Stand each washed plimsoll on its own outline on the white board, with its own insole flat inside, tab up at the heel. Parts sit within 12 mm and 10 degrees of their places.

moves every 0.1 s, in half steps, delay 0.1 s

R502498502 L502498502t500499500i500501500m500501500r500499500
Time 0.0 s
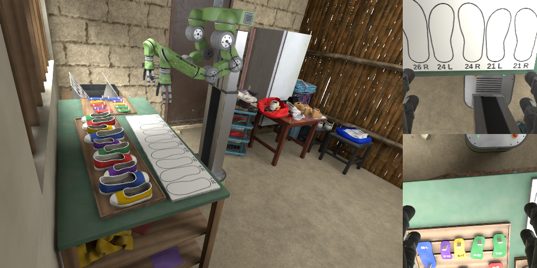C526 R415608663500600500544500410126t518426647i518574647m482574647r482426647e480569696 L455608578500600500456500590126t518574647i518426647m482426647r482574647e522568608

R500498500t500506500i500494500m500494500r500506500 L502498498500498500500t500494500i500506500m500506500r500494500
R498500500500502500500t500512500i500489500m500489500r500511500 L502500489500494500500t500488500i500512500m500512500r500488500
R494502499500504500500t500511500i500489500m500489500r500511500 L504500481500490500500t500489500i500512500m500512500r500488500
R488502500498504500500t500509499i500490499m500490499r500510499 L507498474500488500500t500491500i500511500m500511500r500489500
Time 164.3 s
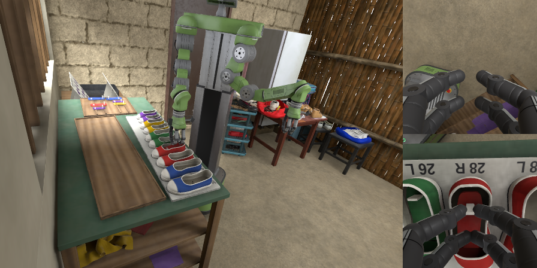C526 R485642505497600499549501413007t519489645i518512645m482506646r482495646e481587583 L643621543500600500490500400012t518515647i518486647m482486647r482514647e586584589

Rt500499500i500502500m500502500r500499500
Rt500498500i500502500m500502500r500498500
Rt500497500i500503500m500503500r500497500
Rt500497500
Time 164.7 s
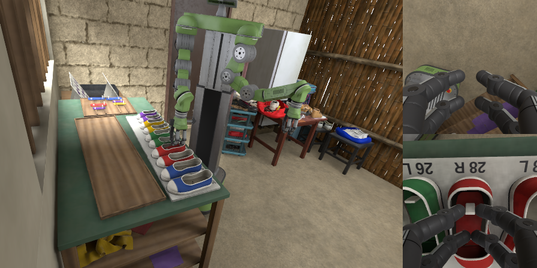C526 R485642505495600498549501413012t519487646i518515646m482509646r482493647e481588583 L643621543500600500490500400012t518515647i518486647m482486647r482514647e586584589

Rm500505500r500495500
R499498504498500500500m500505500r500493500
Rt500500501i500499501m500505500
hold
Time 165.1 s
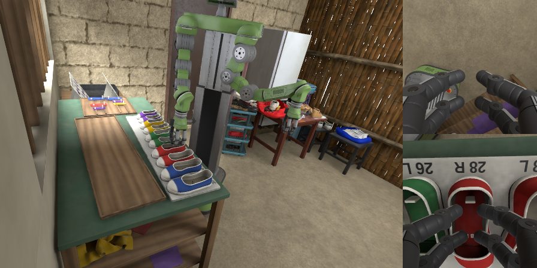C526 R485642505495600498549501413016t519484646i518517646m482513646r482488647e481588583 L643621543500600500490500400012t518515647i518486647m482486647r482514647e586584589

hold
R500480500
R498462502502500498500t500497500i500502500m500502500r500497500
R490452510501500496500t500496500i500504500m500503500r500496500
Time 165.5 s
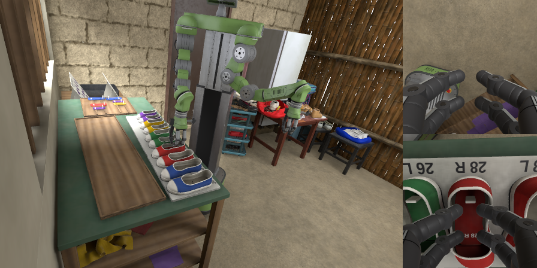C526 R485640505494600497549500413015t519484647i518516647m482516646r482484647e482588583 L643621543500600500490500400012t518515647i518486647m482486647r482514647e586584589

R478456525503500495500m500503500
R457472543503500495500
R438490561503500495500
R421500576503500495500
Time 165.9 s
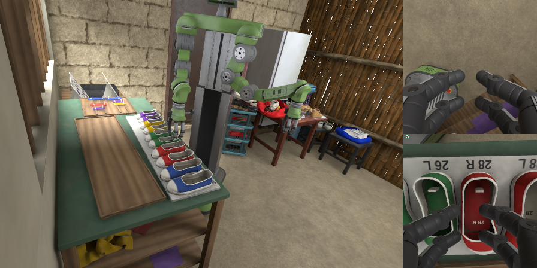C526 R479632511498600499549500413022t519481647i518519647m482519647r482481647e477589589 L643622543500600500490500400012t518515647i518486647m482486647r482514647e586584589

R414500584
R411500588
R409502591e473506572 Le500502500
R409502591
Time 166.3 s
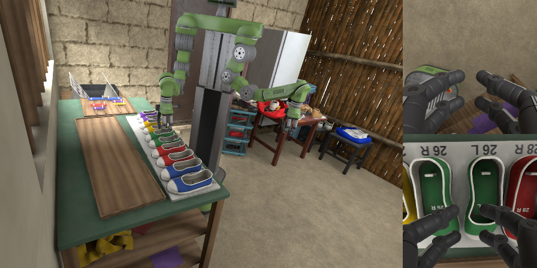C526 R463632526500600499549499413023t519481647i518520647m482519647r482480647e472593600 L643621543500600500490500400012t518515647i518486647m482486647r482514647e587584589

R409500589
R409502591
R409502589501502504500
R409502591
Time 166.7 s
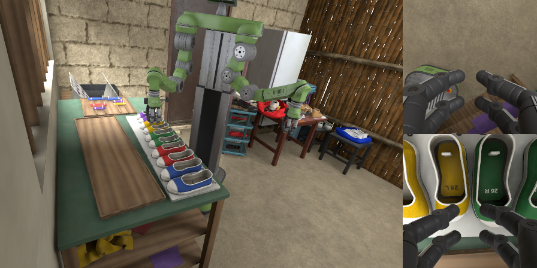C526 R444632545500600499549499413023t519481647i518520647m482519647r482480647e468594615 L643621543500600500490500400012t518515647i518486647m482486647r482514647e587584589

R409502591501500504500
R411502590499500506500
R411500590
R409500591501500504500
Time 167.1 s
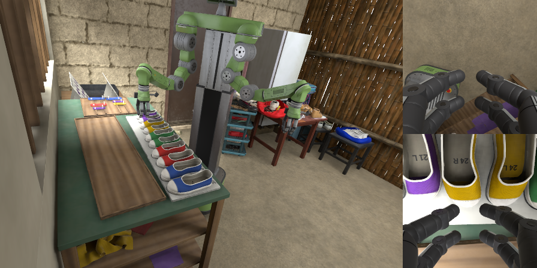C526 R423632566497600497548499412023t519481647i518520647m482519647r482480647e467595628 L643621543500600500490500400012t518515647i518486647m482486647r482514647e587584589

R408500591499500506500
R409502591499500506500
R411502590499500506500
R411502590
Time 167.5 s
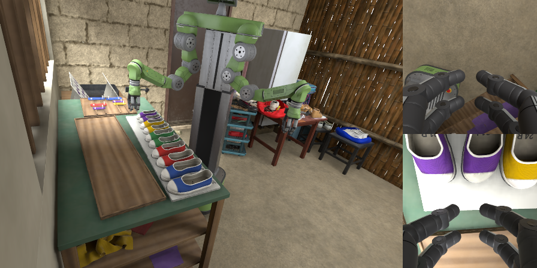C526 R404632585494600496548499412023t519481647i518520647m482519647r482480647e465595632 L643621543500600500490500400012t518515647i518486647m482486647r482514647e587584589

R409502591501500504500
R409500591499500506500
R409500591499500506500
R409500589499500506500
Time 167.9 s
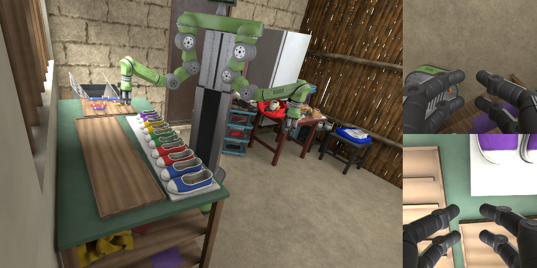C526 R387632601492600495548499412023t519481647i518520647m482519647r482480647e459595633 L643621543500600500490500400012t518515647i518486647m482486647r482514647e587584589

R409500589
R409500591499500506500
R411500590
R411500590499502506500
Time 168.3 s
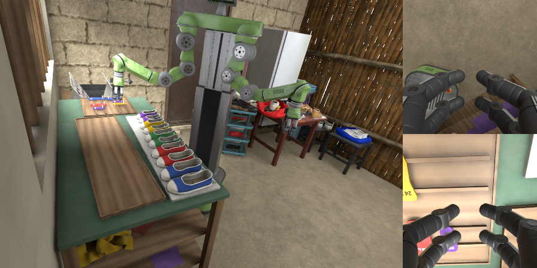C526 R366632622489599493549500413023t519481647i518520647m482519647r482480647e444592637 L643621543500600500490500400012t518515647i518486647m482486647r482514647e587584589

R411500590499502506500
R411502590499500506500
R411502590497500507500
R409504591
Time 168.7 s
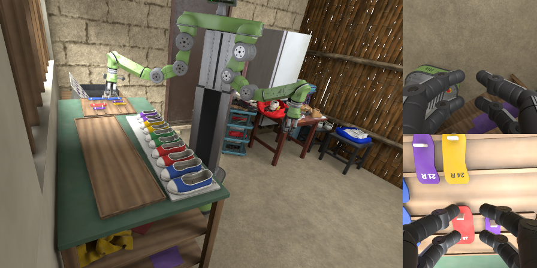C526 R347633641486599492548500412023t519481647i518520647m482519647r482480647e428587643 L643621543500600500490500400012t518515647i518486647m482486647r482514647e587584589

R413504588499500506500
R422504580499500506500
R432504568499502506500
R451502550
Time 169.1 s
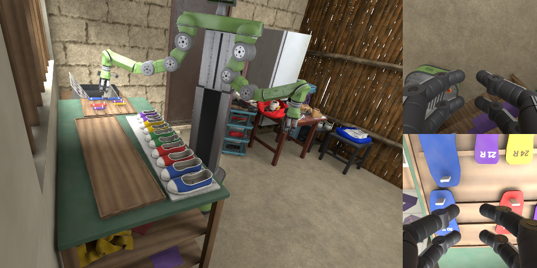C526 R331634657484598490549499413023t519481647i518520647m482519647r482480647e416579650 L642621543500600500490500400012t518515647i518486647m482486647r482514647e587584589

R471502530501500504500
R489502514
hold
hold
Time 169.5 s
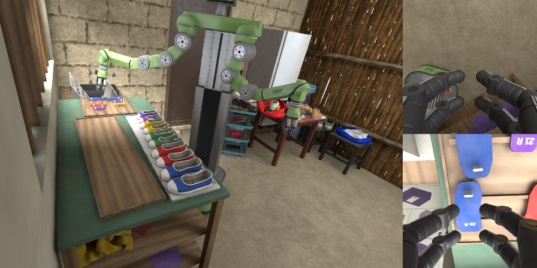C526 R323635664482598490548500412023t519481647i518520647m482519647r482480647e410573654 L642621543501600500490500400012t518515647i518486647m482486647r482514647e587584589

hold
hold
hold
R504498499
hold
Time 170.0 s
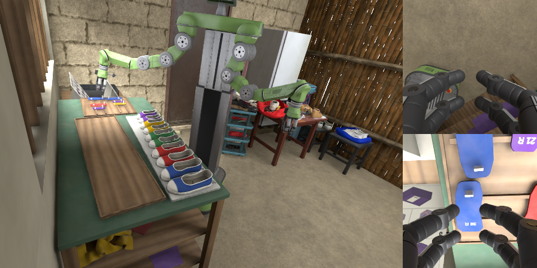C526 R323635664482598491548500412023t519481647i518520647m482519647r482480647e410573654 L642621543501600500490500400012t518515647i518486647m482486647r482514647e587584589

R504498499
hold
R502498500
hold
R500504500e496514501
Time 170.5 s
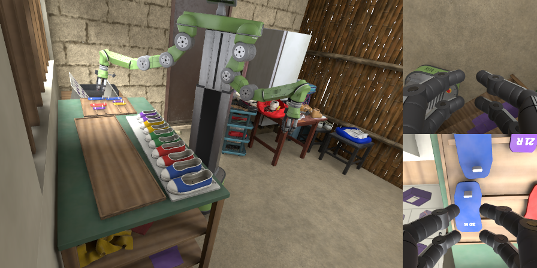C526 R323635664482598491548500412023t519481647i518520647m482519647r482480647e410573654 L643621543501600500490500400012t518515647i518486647m482486647r482514647e587584589

R498516500e494514501
R496530499498500500500e494506501
R494538499e496496501
R498542500
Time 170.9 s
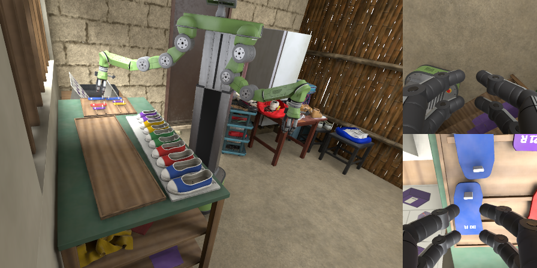C526 R322640664482598490548500412023t519481647i518520647m482519647r482480647e409575654 L643621543501600500490500400012t518515647i518486647m482486647r482514647e587585589

R500534500
R500524500t500505500i500495500m500495500r500505500
R502516500
R502506502t500505500i500495500m500495500r500505500
